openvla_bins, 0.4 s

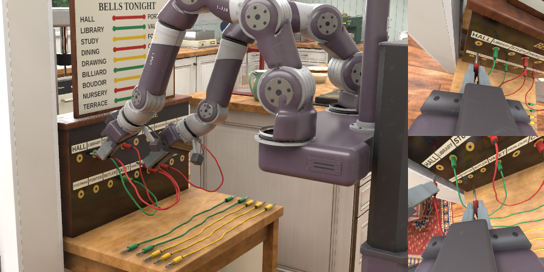R -138 70 1657, -72 59 37, 55 15 82, 13. L -252 41 1604, -55 58 60, 53 -32 79, 13. Base. Camera 646, 1 -97 -22

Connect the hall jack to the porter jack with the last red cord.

71 172 147 126 124 129 0 115 139 141 128 131 128 1 128 128 128
